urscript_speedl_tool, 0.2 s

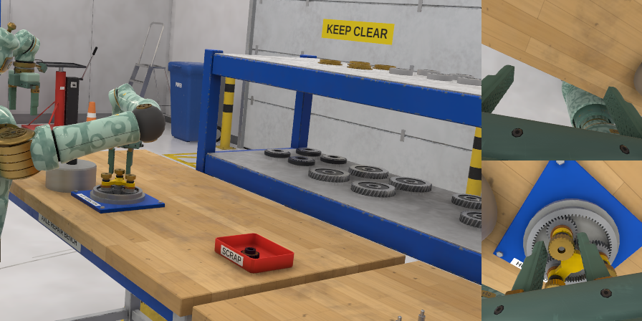R -314 454 1983, -1 100 0, 100 1 -6, 38. L -682 339 2258, -1 100 0, 77 1 -64, 110. Base. Camera 537, 2 19 98, 100 -9 0

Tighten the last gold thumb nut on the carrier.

speedl(in_tool([0.001, -0.002, -0.001, -0.01, 0.00, -2.04]), a=5) # right
rq_move(166) # right
speedl(in_tool([0.000, 0.000, 0.000, 0.00, 0.00, 0.00]), a=5) # left
rq_move(0) # left
set_base([0.000, 0.000, 0.00])
